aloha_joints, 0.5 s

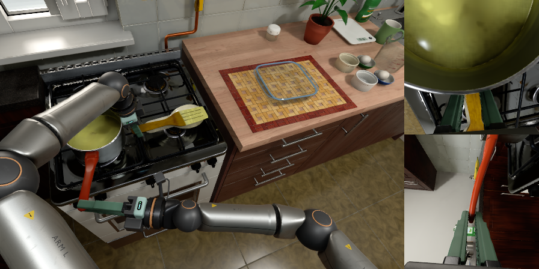R joints 68 -23 -92 73 14 -4 -36, 265 416 132, -5 100 -4, 0 -4 -100, 11. L joints -56 130 40 76 118 -63 -49, 541 390 53, 19 -6 -98, 87 47 14, 21. Torso joints 235. Camera 131 184 673, 57 0 -82, 13 -99 9
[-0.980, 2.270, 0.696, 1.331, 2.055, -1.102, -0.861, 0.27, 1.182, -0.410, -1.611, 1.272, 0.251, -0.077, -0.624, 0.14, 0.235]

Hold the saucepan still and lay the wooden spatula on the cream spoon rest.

[-0.974, 2.268, 0.695, 1.334, 2.055, -1.106, -0.860, 0.44, 1.178, -0.410, -1.610, 1.271, 0.245, -0.075, -0.630, 0.00, 0.235]
